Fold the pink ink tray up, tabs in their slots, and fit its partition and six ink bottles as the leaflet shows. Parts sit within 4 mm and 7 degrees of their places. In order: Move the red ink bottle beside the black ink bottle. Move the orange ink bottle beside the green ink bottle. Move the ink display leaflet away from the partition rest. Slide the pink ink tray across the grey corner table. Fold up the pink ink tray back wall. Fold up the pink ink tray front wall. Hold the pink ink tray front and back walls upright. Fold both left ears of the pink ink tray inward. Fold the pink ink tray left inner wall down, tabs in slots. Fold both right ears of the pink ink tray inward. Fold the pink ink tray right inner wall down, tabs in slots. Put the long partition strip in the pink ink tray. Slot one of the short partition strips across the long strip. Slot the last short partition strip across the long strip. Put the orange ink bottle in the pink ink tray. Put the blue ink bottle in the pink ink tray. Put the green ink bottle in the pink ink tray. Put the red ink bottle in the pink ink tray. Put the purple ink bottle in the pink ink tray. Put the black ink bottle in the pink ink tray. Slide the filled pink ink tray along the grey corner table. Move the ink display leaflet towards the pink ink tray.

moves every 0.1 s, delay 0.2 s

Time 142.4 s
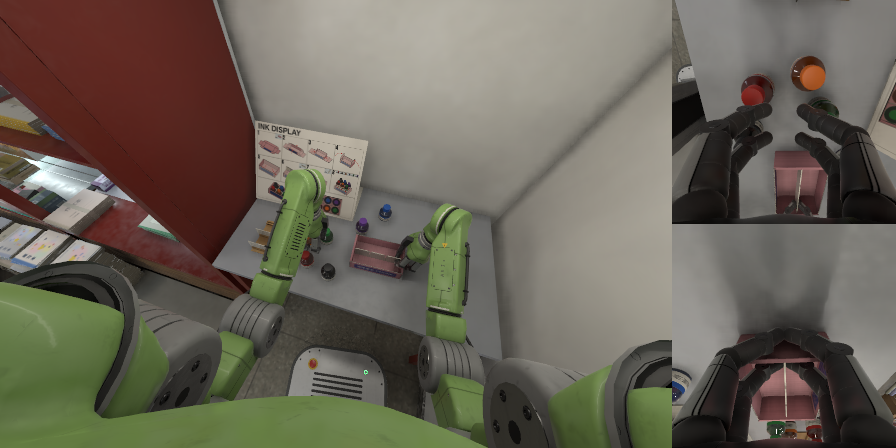C555 R558673332478597506474500404000t518494646i518507646m482507647r482493647e556629254 L481658342502600500527499596026t518521647i518479647m482479646r482521646e460619271

L430508504
L430511503500501501500
L443511501
L465507500
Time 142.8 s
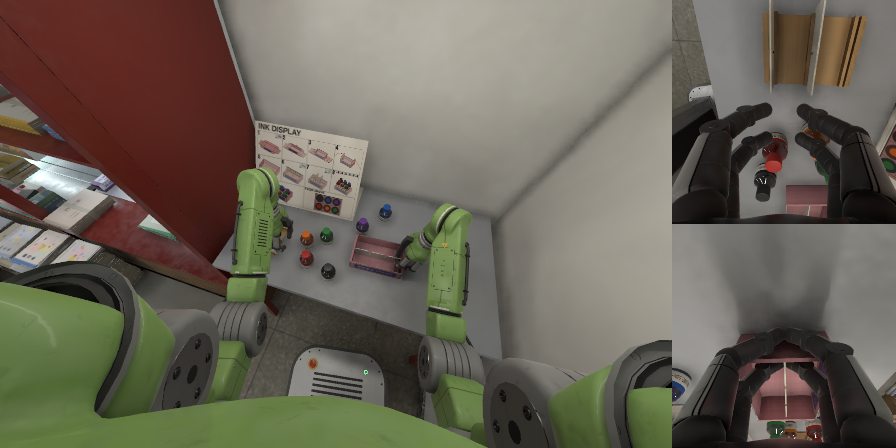C555 R558673332478597506474500404000t518494646i518507646m482507647r482493647e556629255 L453660344501600500529500596026t518521647i518479647m482479646r482521646e454619270

L485504499
hold
hold
L500499499
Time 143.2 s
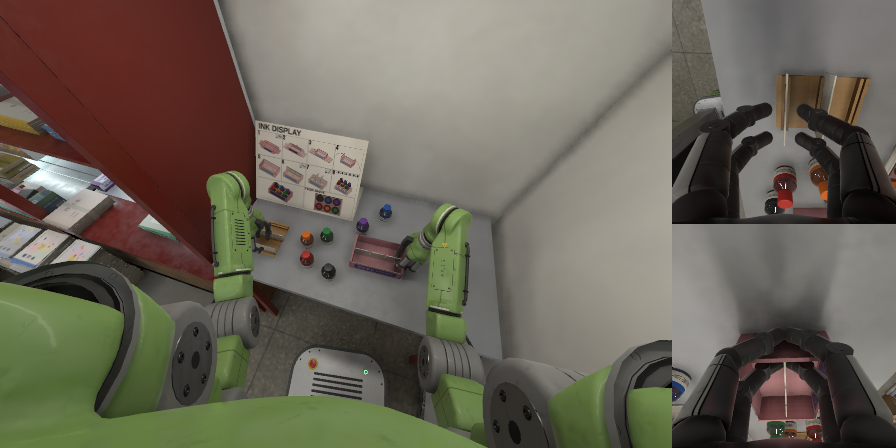C555 R558673332479597506474500404000t518494646i518507646m482507647r482493647e557629254 L437664344501600500529500596026t518521647i518479647m482479646r482521646e451619271

hold
L500505500t500495500i500505500m500505500r500496500
L501514501501501500500
L501519501t500495500i500505500r500496500
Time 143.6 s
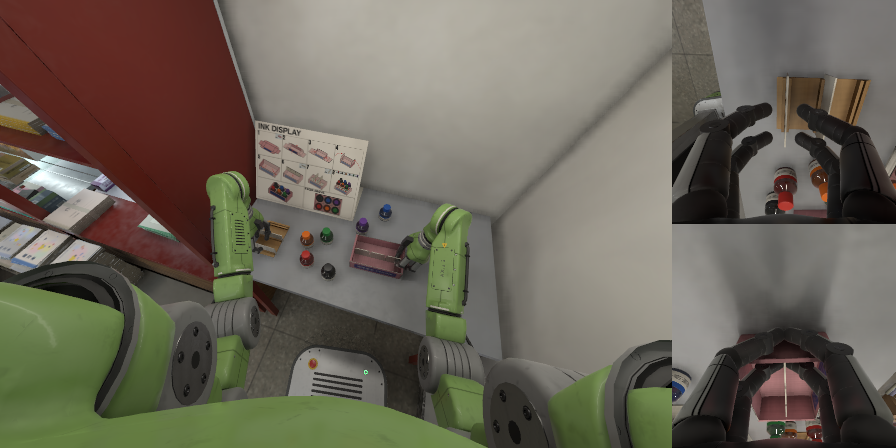C555 R558673332478597506474500404000t518494646i518507646m482507647r482493647e556629254 L437664344500600500529500596026t518521647i518479647m482479646r482521646e451620271

L501519500t500495500i500506500m500505500r500496500
L501513500t500495500i500505500m500505500r500496500
Lt500495500i500506500r500496500
L500500499t500495500i500506500m500505500r500496500
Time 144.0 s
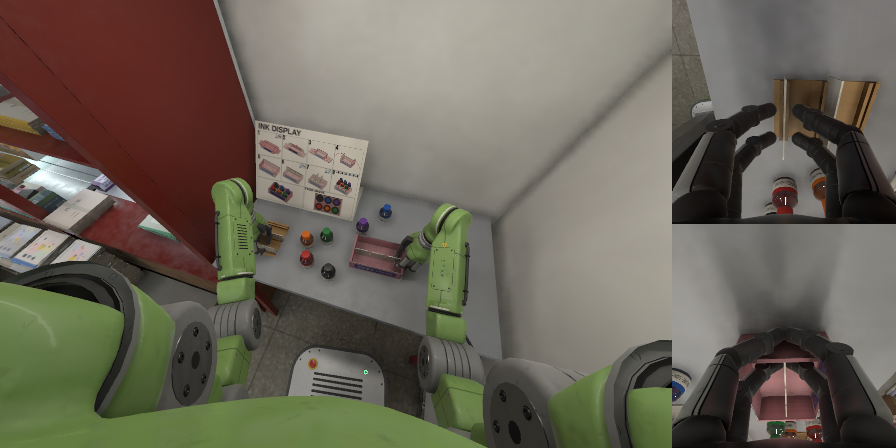C555 R558673332478597506474500404000t518494646i518507646m482507647r482493647e556629254 L437670345500600500530500595014t518515647i518485647m482484646r482517646e451623270

Lt500495500i500506500m500505500r500496500
Lt500495500i500506500m500505500r500496500
Rt500502499 Lt500495500m500505500r500496500
Lt500500499i500501499m500505500r500496500
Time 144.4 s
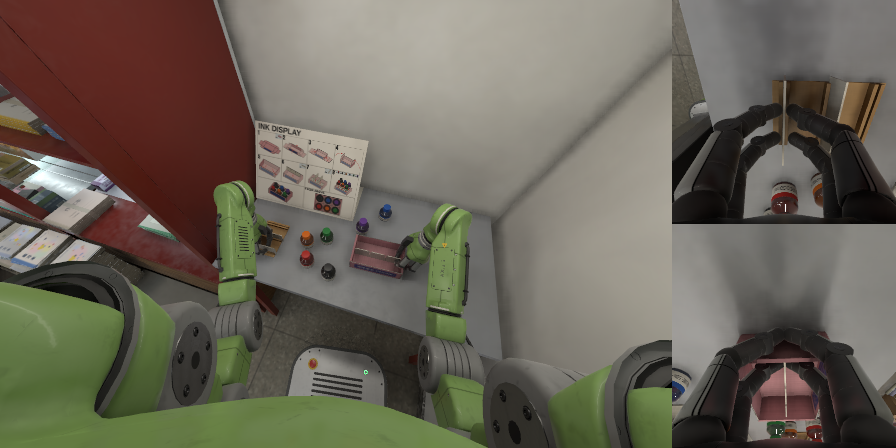C555 R558673332478597506474500404000t518494646i518507646m482507647r482493647e556629254 L437672345500600501530499595001t518509647i518491647m482490647r482512646e451624270

Lt500500499m500501500r500496500
L500496499m500500499r500495500
L500489499t500494498i500507497m500505497r500496498
L500479499t500490496i500513494m500513494r500491495
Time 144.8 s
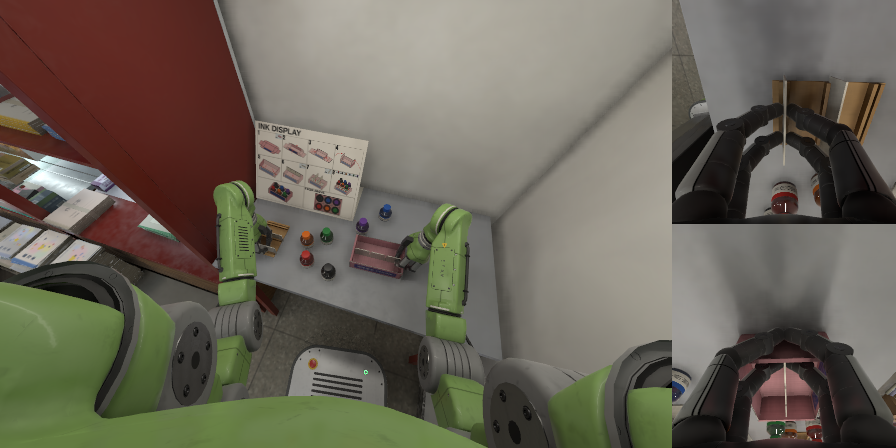C555 R558673332478597506474500404000t518494646i518507646m482507647r482493647e556629254 L437672345500600501530499595000t518508647i518492647m482493647r482509647e451624270

L500468499t500487494i500519491m500519491r500486492
L515467497500492500500i500519491
L541475494499478500500r500485493
L561485491499466500500
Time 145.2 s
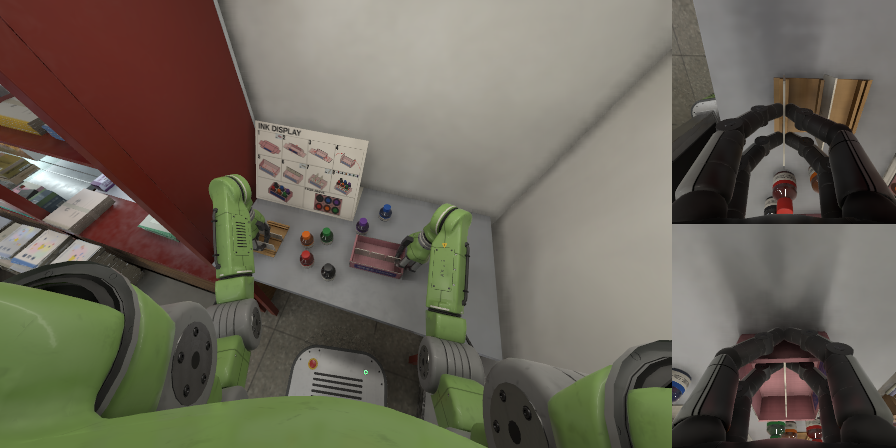C555 R558673332478597506474500404000t518494646i518507646m482507647r482493647e556629254 L437664345500600501530499595000t518506646i518493647m482494646r482507646e451620271

L569490491500462500500
L570494492500461500500
L570495493499461499500
L569497494499461499500
